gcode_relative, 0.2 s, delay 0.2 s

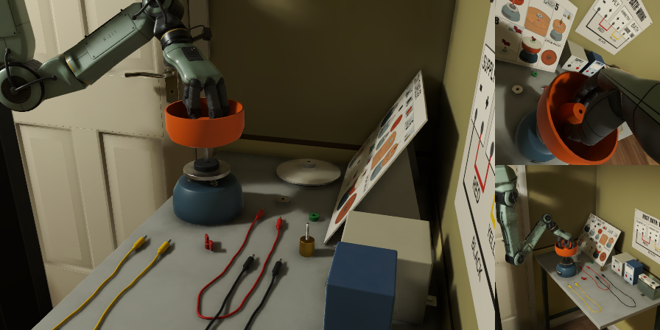R 486 88 195, 1 -7 -100, 84 -54 5, 42, tips 21 25 148, 31 87 150, 8 87 149, -13 52 68. Base. Camera 900 -730 485, -34 86 -38, 93 36 -1

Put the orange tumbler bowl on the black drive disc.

G91 G1 X0.1 Y0.3 Z-16.6 A0.0 B0.0 C0.0 S27.3
